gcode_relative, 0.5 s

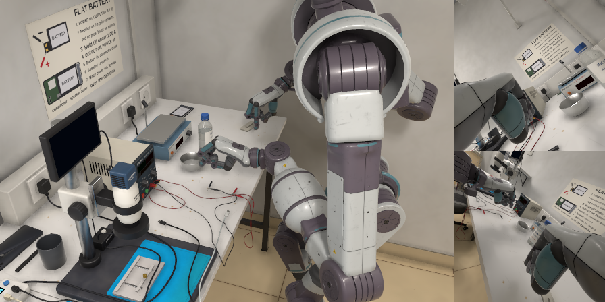R 255 -387 75, 22 13 -97, 84 47 26, 0, tips 29 54 100, 26 60 154, 8 54 93. L 414 -81 87, 75 -1 -67, -66 10 -74, 0, tips 30 -54 100, 26 -60 154, 8 -55 93. Base. Camera 205 1071 872, 10 -84 -53, -99 -11 0

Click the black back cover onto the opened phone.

M100 (base) 5.8 38.4 15.2
